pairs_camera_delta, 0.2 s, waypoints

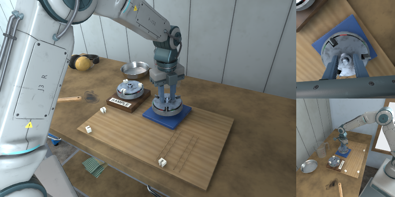R 70 -4 739, 6 82 57, 92 -27 29, 32. Camera 1371, -6 -82 -57

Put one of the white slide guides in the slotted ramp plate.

position x=-20 y=-22 z=-13 rotation rx=-0.2 ry=+0.2 rz=+0.6
